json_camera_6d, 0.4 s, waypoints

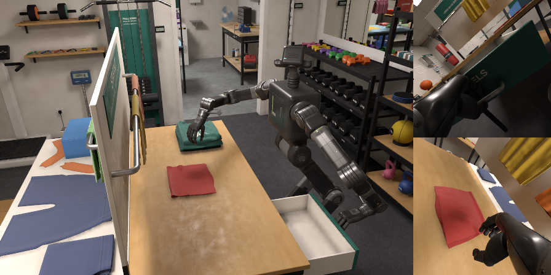R -50 18 1959, -1 92 40, -62 30 -72, 41, tips 15 19 124, 21 75 125, 4 74 125, -13 75 122, -27 77 109. L 641 446 1631, -39 86 33, 90 28 33, 2, tips 15 -41 123, 21 -57 124, 4 -58 124, -13 -59 122, -27 -56 109. Base. Camera 1837, -3 -90 -44
{"right": {"position": [-0.050, 0.018, 1.959], "rotation": [0.781, 0.256, -0.569, -0.624, 0.304, -0.720], "gripper": 0.041, "thumb": [0.015, 0.019, 0.124], "index": [0.021, 0.075, 0.125], "middle": [0.004, 0.074, 0.125], "ring": [-0.013, 0.075, 0.122], "little": [-0.027, 0.077, 0.109]}, "left": {"position": [0.641, 0.446, 1.631], "rotation": [-0.196, -0.425, 0.884, 0.899, 0.281, 0.335], "gripper": 0.002, "thumb": [0.015, -0.041, 0.123], "index": [0.021, -0.057, 0.124], "middle": [0.004, -0.058, 0.124], "ring": [-0.013, -0.059, 0.122], "little": [-0.027, -0.056, 0.109]}, "base": [0.000, 0.000, 0.000]}

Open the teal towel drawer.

{"right": {"position": [-0.050, 0.018, 1.960], "rotation": [0.781, 0.257, -0.569, -0.624, 0.303, -0.720], "gripper": 0.040, "thumb": [0.015, 0.018, 0.124], "index": [0.021, 0.074, 0.125], "middle": [0.004, 0.074, 0.125], "ring": [-0.013, 0.075, 0.122], "little": [-0.027, 0.077, 0.109]}, "left": {"position": [0.654, 0.442, 1.634], "rotation": [-0.201, -0.430, 0.880, 0.899, 0.276, 0.340], "gripper": 0.000, "thumb": [0.018, -0.068, 0.110], "index": [0.020, -0.043, 0.118], "middle": [0.004, -0.051, 0.121], "ring": [-0.011, -0.053, 0.119], "little": [-0.026, -0.055, 0.108]}, "base": [0.000, 0.000, 0.000]}
